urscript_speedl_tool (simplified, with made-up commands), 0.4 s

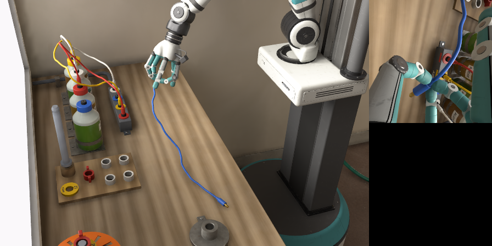R -99 833 1396, -36 87 -33, -88 -21 42, 6, tips 0 -11 132, 100 -32 140, 6 7 131, -7 11 132, -89 -29 145. Base. Camera 998, 0 59 81, 100 0 0

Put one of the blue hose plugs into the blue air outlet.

speedl(in_tool([0.002, 0.175, 0.022, -0.22, 0.28, 0.57]), a=5)
rq_move(255)
set_thumb([0.000, 0.000, 0.000])
set_index([0.000, 0.000, 0.000])
set_middle([0.000, 0.000, 0.000])
set_ring([0.000, 0.000, 0.000])
set_little([0.000, 0.000, 0.000])
set_base([0.000, 0.000, 0.000])
